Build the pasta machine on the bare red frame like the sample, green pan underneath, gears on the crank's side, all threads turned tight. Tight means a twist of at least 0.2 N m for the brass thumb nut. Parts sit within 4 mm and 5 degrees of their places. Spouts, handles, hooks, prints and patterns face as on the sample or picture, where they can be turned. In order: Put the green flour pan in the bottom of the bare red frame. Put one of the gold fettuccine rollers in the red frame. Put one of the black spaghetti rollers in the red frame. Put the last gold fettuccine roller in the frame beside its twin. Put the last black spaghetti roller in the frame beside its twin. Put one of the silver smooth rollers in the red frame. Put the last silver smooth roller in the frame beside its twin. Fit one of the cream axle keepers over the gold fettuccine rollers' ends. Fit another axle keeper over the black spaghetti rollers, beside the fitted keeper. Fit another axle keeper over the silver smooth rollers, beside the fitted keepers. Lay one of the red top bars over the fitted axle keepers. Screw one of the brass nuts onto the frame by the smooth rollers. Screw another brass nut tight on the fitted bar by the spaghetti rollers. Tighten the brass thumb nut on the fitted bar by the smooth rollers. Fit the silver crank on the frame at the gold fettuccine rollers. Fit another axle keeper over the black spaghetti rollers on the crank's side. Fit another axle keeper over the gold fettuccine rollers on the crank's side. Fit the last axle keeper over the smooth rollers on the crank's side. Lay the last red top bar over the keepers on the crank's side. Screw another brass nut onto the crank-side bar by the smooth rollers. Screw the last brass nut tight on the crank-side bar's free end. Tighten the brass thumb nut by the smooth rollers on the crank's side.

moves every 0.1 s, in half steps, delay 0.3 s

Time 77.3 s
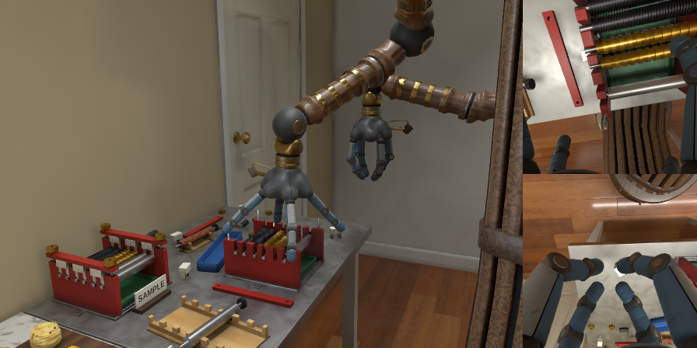C513 R580578584500600500403501474031t500475678i526500679m500526678r474500679e670523533 L505599507494600505495494600195t500610679i646500657m500391679r354500658e593482543

L435502405498534499500e448576421
L433500407496534499500e450572412
L435500405496534499500e448566408
L435502408497534500500e447560405
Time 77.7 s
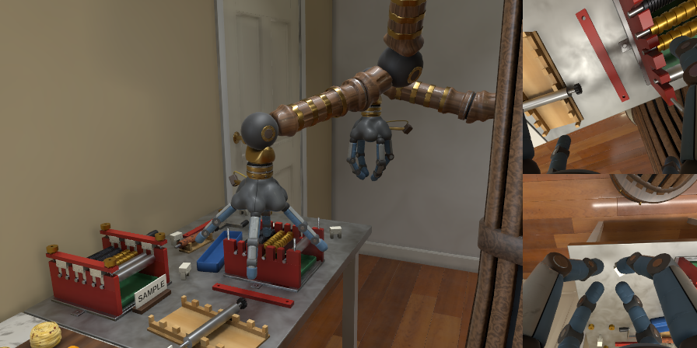C513 R580578584501600500403501474031t500475678i526500679m500526678r474500679e670524533 L488599484498600503525497597195t500610679i646500657m500390679r354500658e582501527

L438502411498532499500e450554402
L448506424498528499500e458542408
L459514439499522502500e468530421
L474532462499514502500
